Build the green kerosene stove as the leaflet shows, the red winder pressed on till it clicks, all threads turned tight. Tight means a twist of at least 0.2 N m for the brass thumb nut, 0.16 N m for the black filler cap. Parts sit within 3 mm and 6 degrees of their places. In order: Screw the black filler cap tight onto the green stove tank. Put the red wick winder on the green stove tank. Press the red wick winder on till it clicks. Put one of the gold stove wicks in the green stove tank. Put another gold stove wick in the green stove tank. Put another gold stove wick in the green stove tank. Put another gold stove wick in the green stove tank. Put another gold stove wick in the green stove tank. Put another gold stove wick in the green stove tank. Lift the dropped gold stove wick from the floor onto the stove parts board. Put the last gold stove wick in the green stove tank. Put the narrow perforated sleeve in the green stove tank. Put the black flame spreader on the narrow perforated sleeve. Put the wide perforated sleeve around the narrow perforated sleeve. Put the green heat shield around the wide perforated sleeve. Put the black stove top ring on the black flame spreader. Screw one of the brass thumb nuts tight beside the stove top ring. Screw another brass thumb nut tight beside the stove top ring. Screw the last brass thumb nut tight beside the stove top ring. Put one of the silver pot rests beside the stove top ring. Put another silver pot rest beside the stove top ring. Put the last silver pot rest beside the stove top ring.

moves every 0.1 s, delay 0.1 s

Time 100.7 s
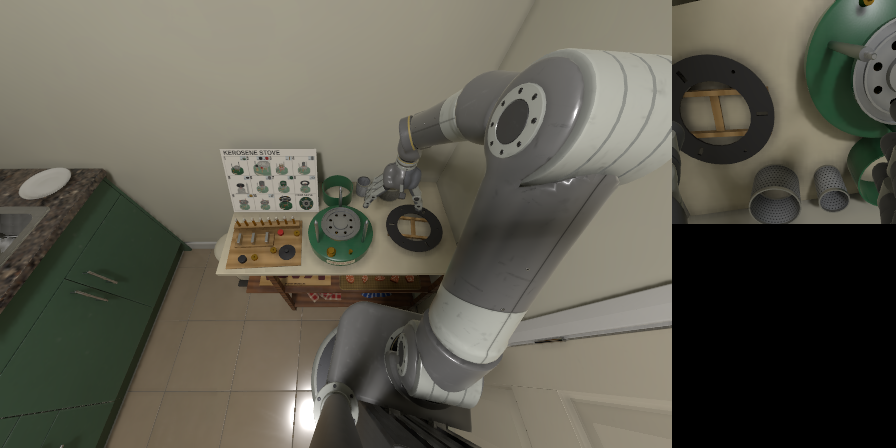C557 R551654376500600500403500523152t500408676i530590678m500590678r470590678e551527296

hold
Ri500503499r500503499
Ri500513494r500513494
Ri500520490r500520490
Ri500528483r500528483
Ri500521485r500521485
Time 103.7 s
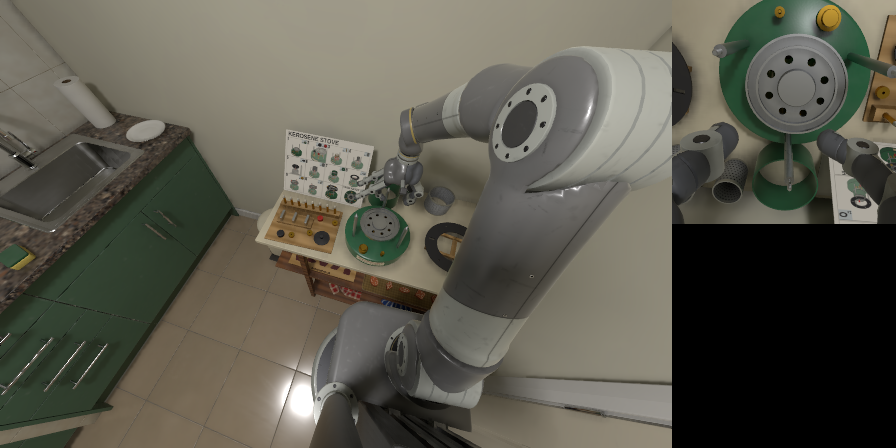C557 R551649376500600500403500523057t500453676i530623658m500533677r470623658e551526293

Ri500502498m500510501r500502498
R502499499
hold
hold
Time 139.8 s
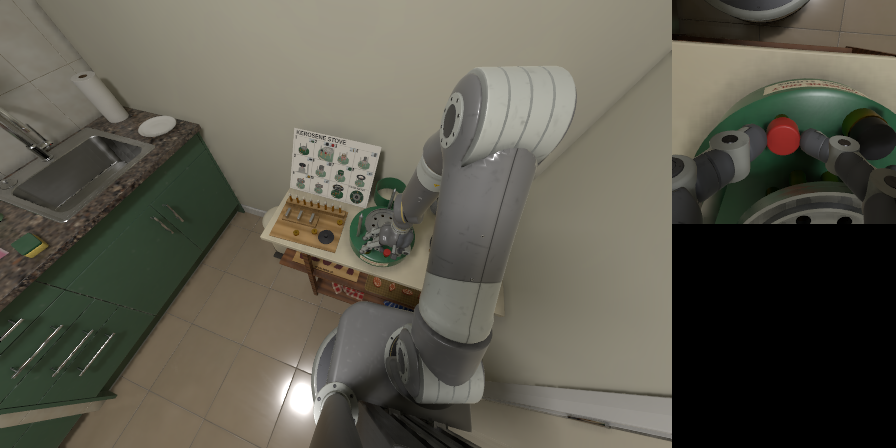C557 R551696348497600500405497531026t500474675i530594676m500523678r470598675e546536311

Ri500507497r500506497
R501498500i500515492m500503500r500515491
R502490499500496498500t500499500i500521488r500515490
R503484498500493497500t500499500i500519488r500514490
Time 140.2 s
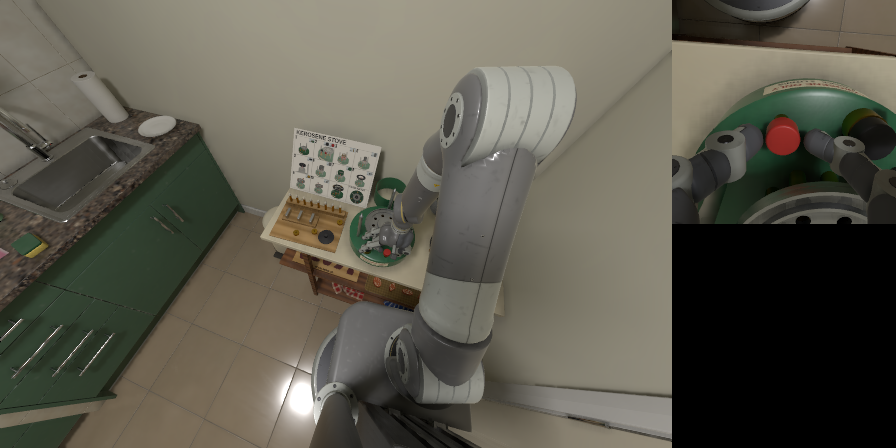C557 R551696348497600500405497531033t500471676i530601673m500527678r470604672e546536310

R501488499500495498500i500515490r500513490
R501496500t500499500i500509493r500510492
Rm500501500
R500500500r500503497
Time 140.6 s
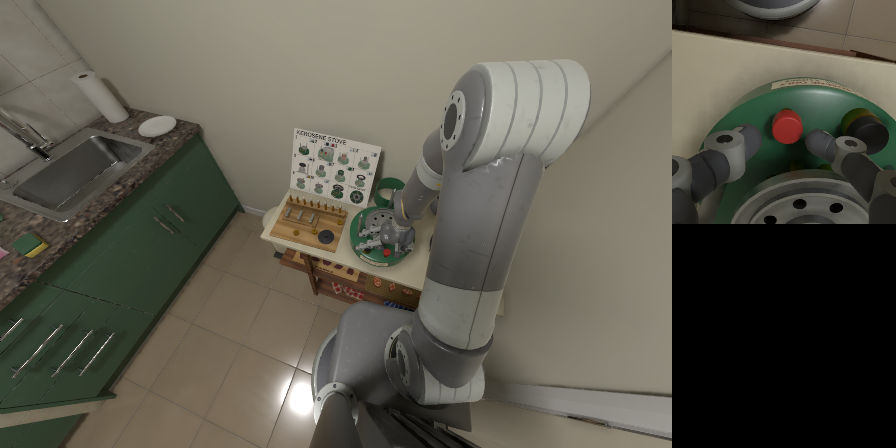C557 R552691347500600500403500524034t500470676i530622659m500528678r470621660e544533306

Rt500504500i500501499m500497500
R500498500m500496500
R501498501t500504500
R500500501t500504500m500496500
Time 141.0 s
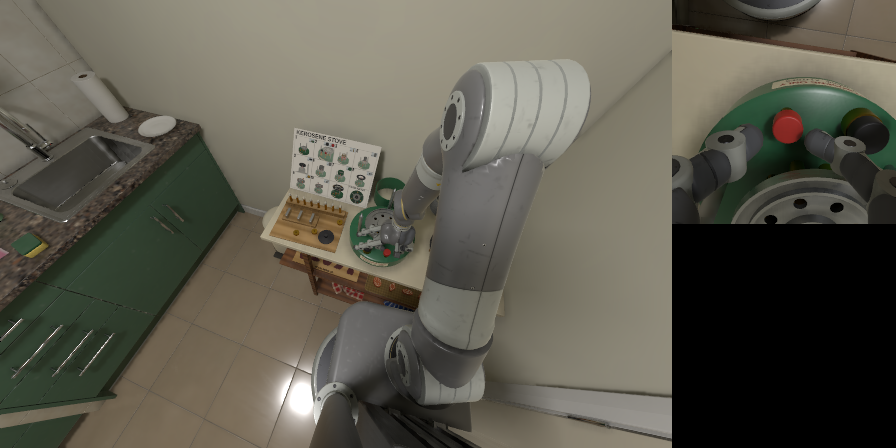C557 R552691347500600500403500524031t500472676i530624657m500526678r470624657e544533306

R500502500t500504500m500496500
R500502500t500504500m500496500
Rt500504500m500496500
R500501500t500504500m500496500
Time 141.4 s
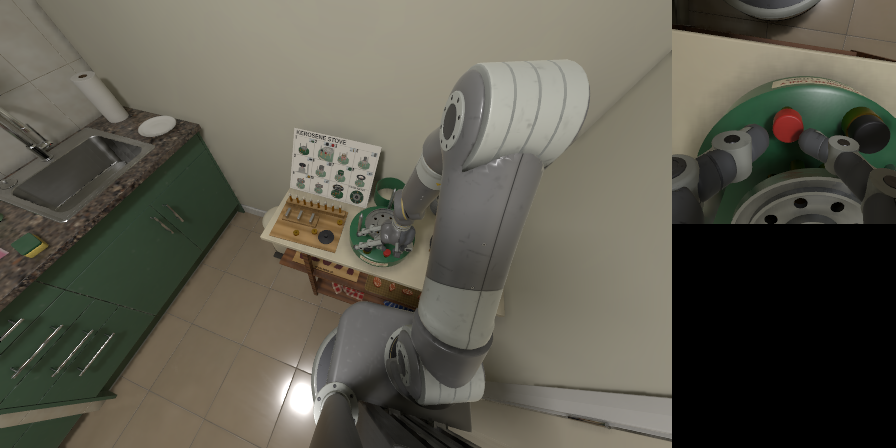C557 R552691347500600500403500524022t500476676i530625657m500522678r470624657e544533306

Rt500504500m500496500
Rt500504500m500496500
R500501500t500504500m500496500
R500503500t500504500m500496500
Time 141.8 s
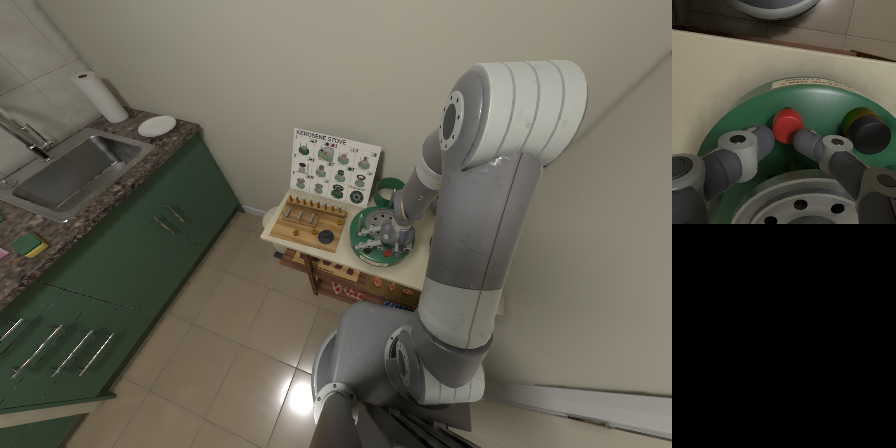C557 R552692348500600500403500524012t500481675i530625657m500516678r470624657e544533307

R500506500t500504500m500496500
R500508500t500504500m500496500
R501510499t500504500m500497501
R502514499500500499500t500504500
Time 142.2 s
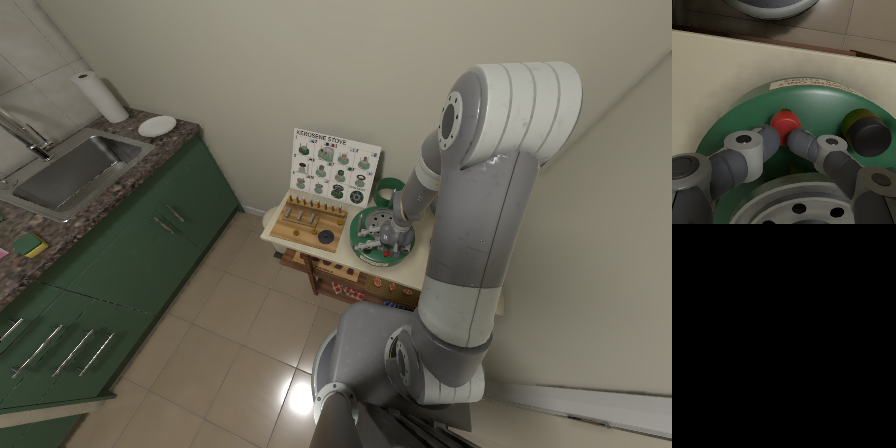C557 R552693348499600500403499525005t500485675i530625657m500513677r470624657e544534308

R503516499t500505500
R503517499m500499502
R503515499t500505500m500499502
R503509499t500501499m500504502
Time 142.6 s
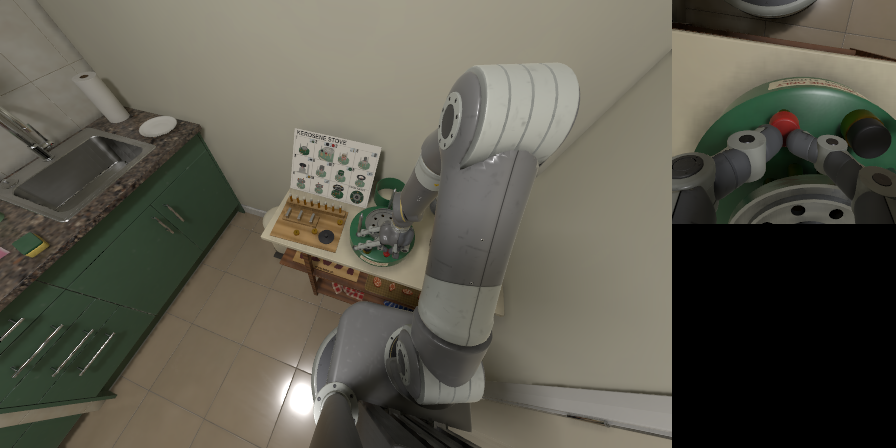C557 R552694349499600501403499525002t500487676i530625657m500512676r470624657e545534309

R502501500t500510496i500497503m500489497r500497503
R502493500t500519490i500493506m500474488r500495505
R501486499t500524486i500493506m500465480r500493506
R500484499t500523487i500492506r500492506
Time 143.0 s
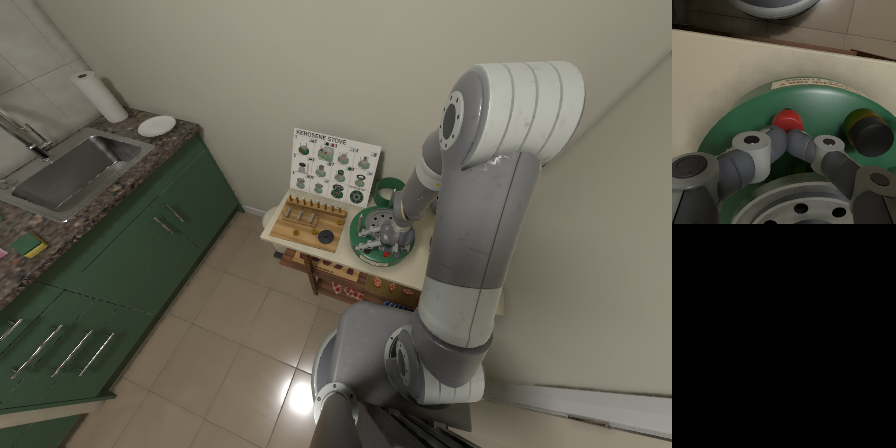C557 R552692347500600500403500525000t500491674i530622659m500509675r470622659e544533306

R500489500t500499502i500505495m500503503r500505496
R499495501m500501503
R500499500
Rm500497501
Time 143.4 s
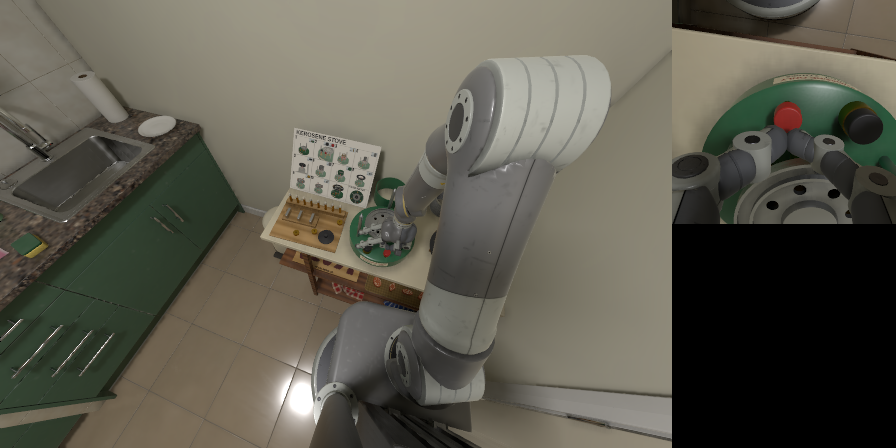C557 R552687348500600500403500525000t500490676i530621660m500511677r470623658e543531302

Rm500497499
R500500500t500512494i500498502m500483492r500499501
Rt500516492i500493506m500478488r500493506
R500498500t500512494m500483492r500490508
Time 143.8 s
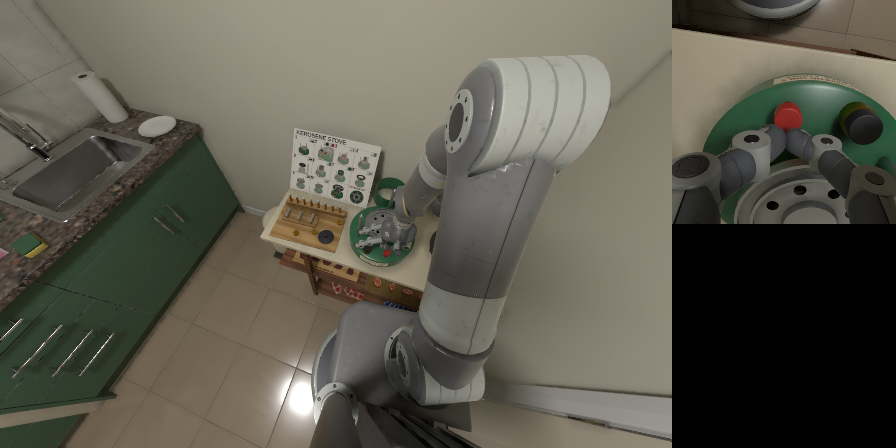C557 R552687347500600500403500525000t500490676i530624657m500509678r470623658e543531302

R500488500t500502497i500497503m500493496r500494504
R500475500t500486500i500503498m500510500r500503497
R500458499t500480500i500506495m500522501r500510492
R500446500t500478501m500522502
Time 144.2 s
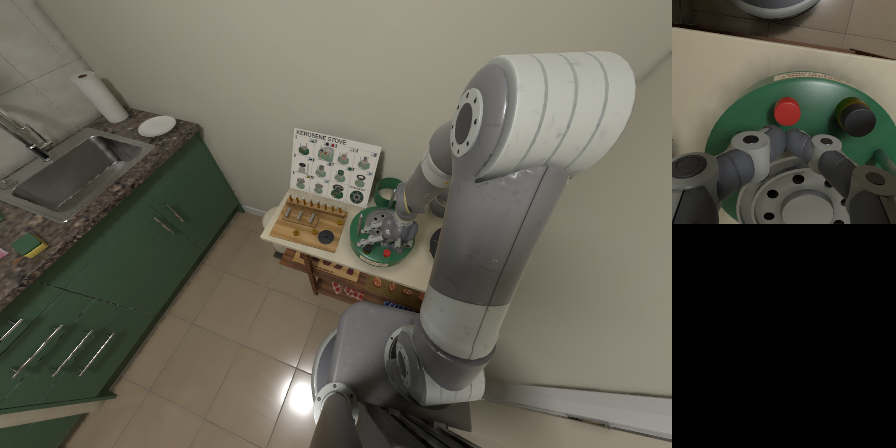C557 R552682347500600500403500524000t500488675i530620661m500510676r470616664e543528297

R498441504500499500500i500503497r500505496
R495444508499497500500
R488457516498494500500
R480474526499491501500
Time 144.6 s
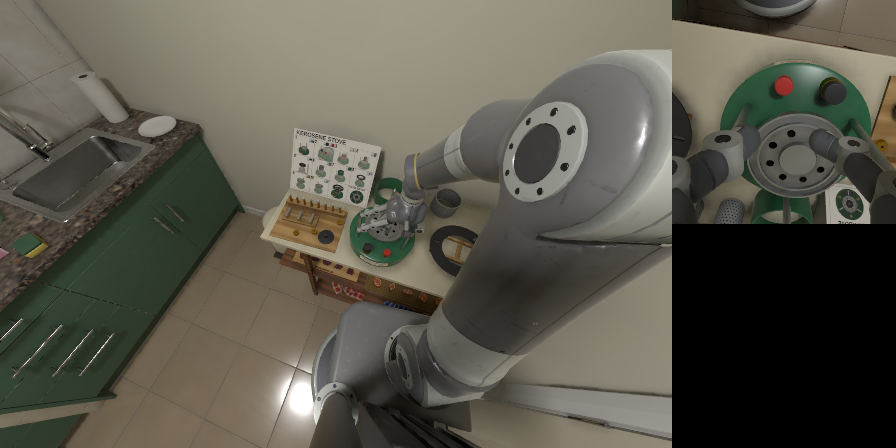C557 R551657349500600501403500522040t500468676i530624657m500531678r470625657e544521277

R472494537499488501500
R467509544499485501500t500501500m500499500
R465519547499484502500
R465523546500484502500
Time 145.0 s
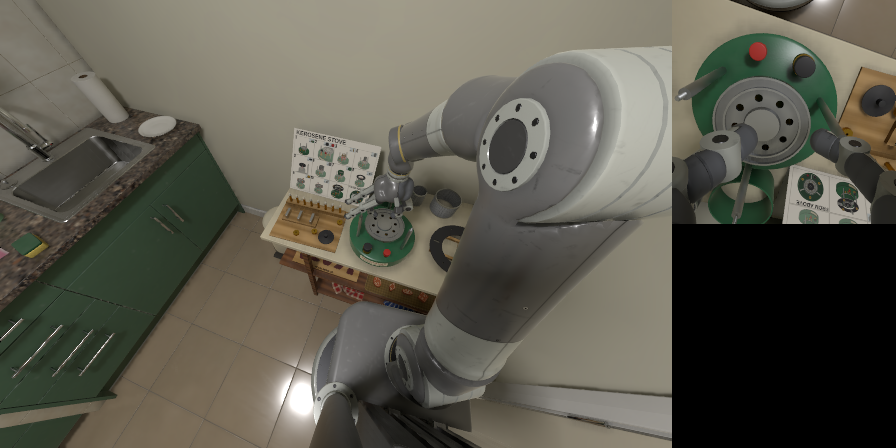C557 R538653366499600499400499501041t500467676i530624657m500531678r470625657e540525292

R466524545500484502500
R465524545501484502500e486527545
R465524546501484502500e486530543
R465525546501484502500e488533541
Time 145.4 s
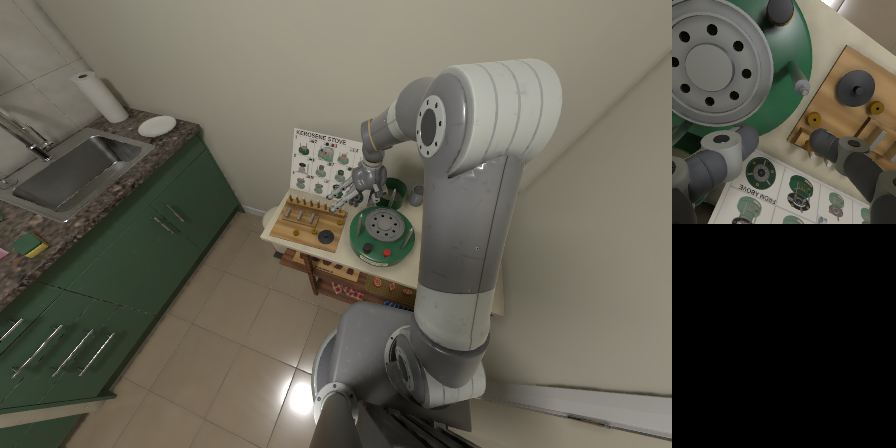C557 R525663384497600497402497480040t500467676i530624657m500531678r470625657e536534307

R468529543501484503500e490537540
R471535539501486503500
R477544531502489502500
R484550522502492501500
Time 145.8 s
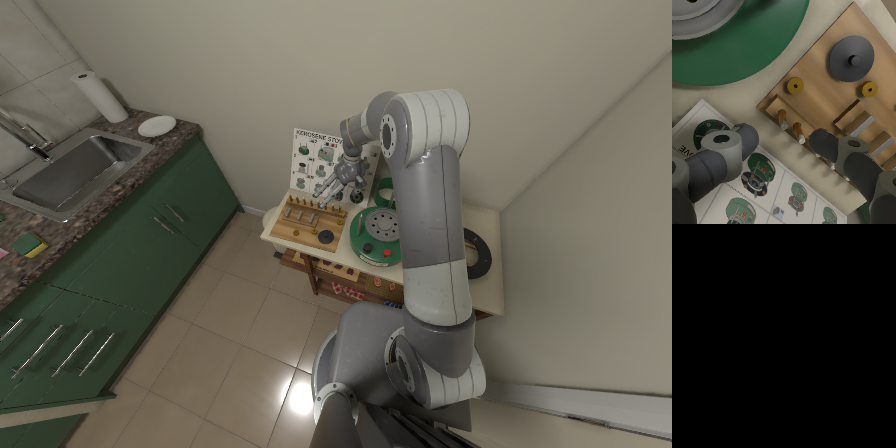C557 R510675402495600495409493458040t500468676i530624657m500531678r470625657e531551326

R491542512502496501500
R497530505
R500515501501500501500
hold
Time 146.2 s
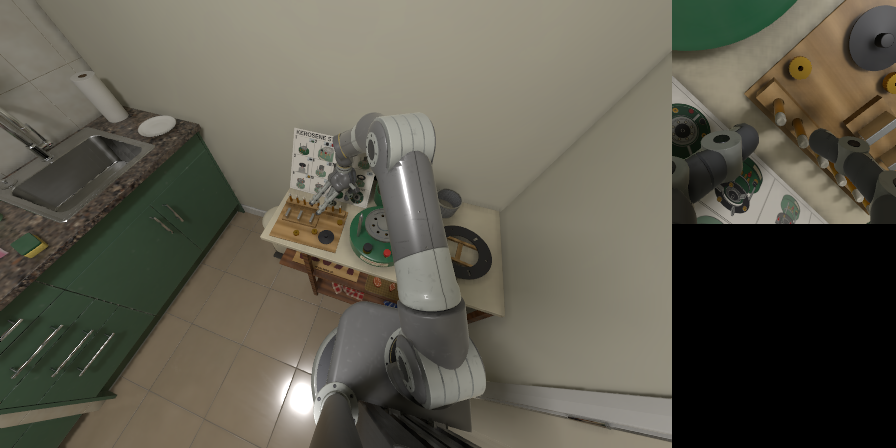C557 R506693409495600496413493451040t500468676i530624657m500531678r470625657e529564335

R500500500
hold
R500501499t500504500m500495500
R500508500t500505500m500494500
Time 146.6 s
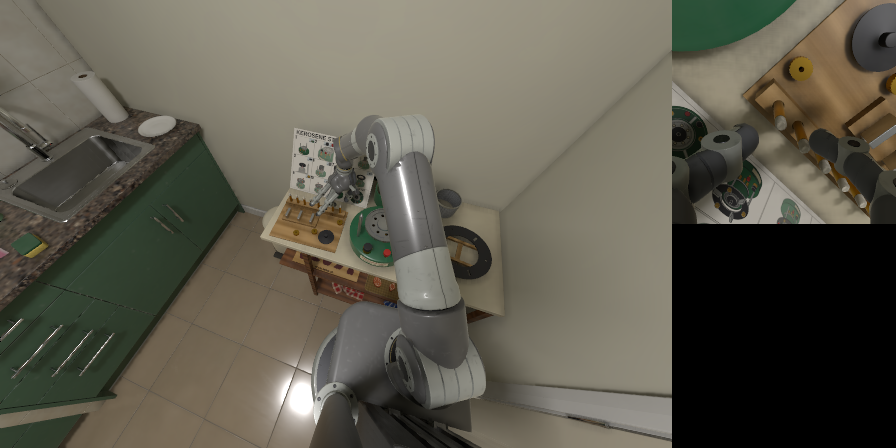C557 R506694409494600496413493451040t500468676i530624657m500531678r470625657e529565336

R500514500t500505500m500494500
R500517500t500505500m500494500
R500515500t500505500m500494500
R500511500t500505500m500494500
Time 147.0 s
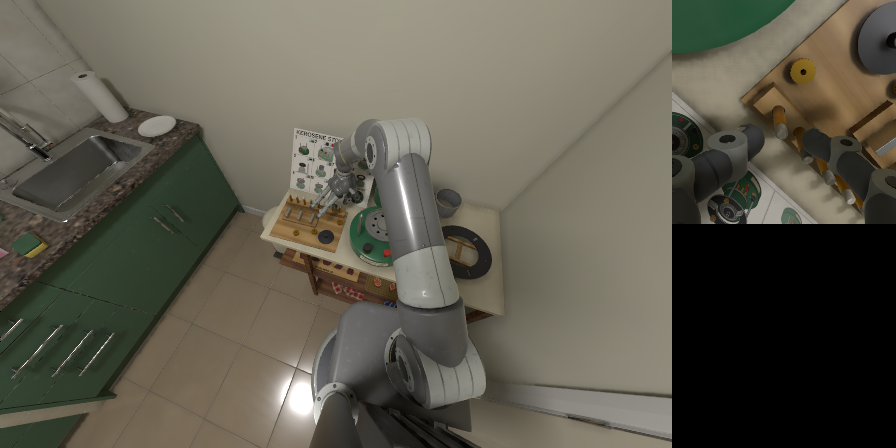C557 R506700409494600496413493451028t500473676i530624657m500524678r470625657e529568337

R500507500t500505500m500494500
Rt500505500m500494500
Rt500505500m500494500
Rt500505500m500494500
